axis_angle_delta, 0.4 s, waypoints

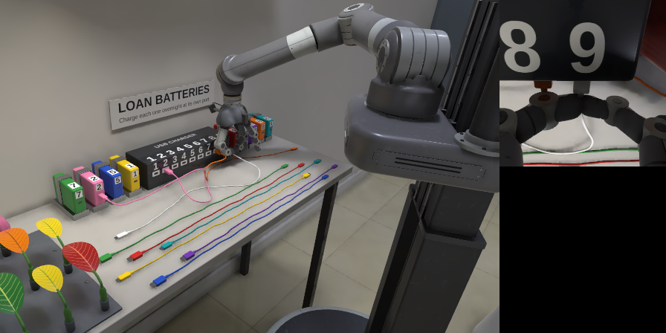R 496 -313 48, -7 -1 -100, -49 -87 4, 0, tips 0 -12 159, 30 96 176, 0 6 162, -30 96 176. Base. Camera 223 848 608, 16 -88 -46, -97 -22 8

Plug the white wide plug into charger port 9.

position: 0.8 -0.7 0.3; rotation: -0.08 -0.01 -1.00 3.0; thumb: 0.0 2.5 -1.9; index: 0.0 0.0 0.0; middle: 0.0 -3.7 -3.4; ring: 0.0 0.0 0.0
